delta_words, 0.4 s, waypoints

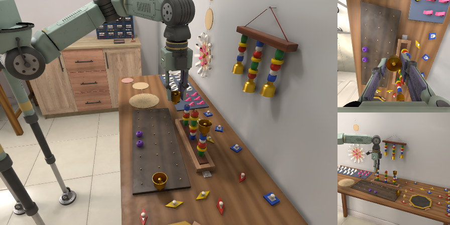R 27 310 591, 1 100 1, 94 -1 33, 33. Base. Camera 468, 1 54 84, 100 -1 0

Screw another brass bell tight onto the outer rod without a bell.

R right 2 up 1 away 4 ccw 6 close 6 B500500500
